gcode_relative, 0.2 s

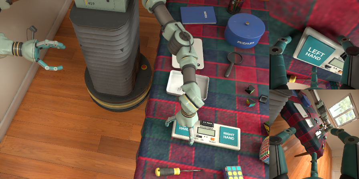R 480 -62 277, -23 94 -25, 86 32 39, 106, tips 0 -64 147, 51 30 147, -51 30 147. L 614 509 19, 4 2 -100, -85 53 -3, 138, tips 0 77 147, 66 -38 146, -67 -38 147. Camera 1065 408 1045, -51 -13 -85, -19 98 -4

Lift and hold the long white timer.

T1 G91 G1 X0.0 Y0.0 Z0.0 A0.0 B0.0 C0.0 S97.7
T1 M100 (thumb) 0.0 5.8 0.3
T1 M100 (index) 0.2 0.0 0.2
T1 M100 (middle) -0.2 0.0 0.2
T2 G91 G1 X0.5 Y-0.1 Z0.1 A0.0 B0.0 C0.0 S138.0
